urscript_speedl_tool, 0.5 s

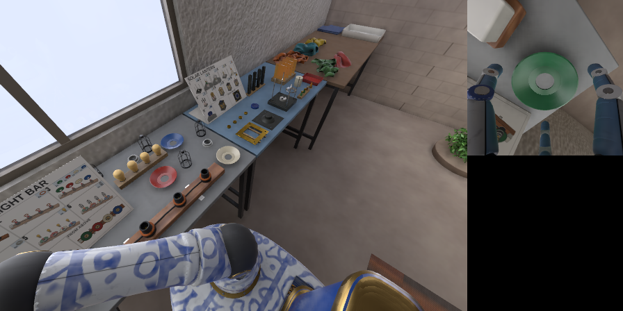R -584 730 -10, -1 100 0, -42 0 -91, 142, tips 0 -82 147, 71 41 147, -71 41 147. Base. Camera 1601, 0 76 65, 100 0 0

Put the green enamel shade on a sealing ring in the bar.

speedl(in_tool([-0.002, 0.000, 0.056, 0.00, -0.01, -0.01]), a=5)
rq_move(1)
set_thumb([0.000, 0.000, 0.000])
set_index([0.000, 0.000, 0.000])
set_middle([0.000, 0.000, 0.000])
set_base([0.000, 0.000, 0.000])
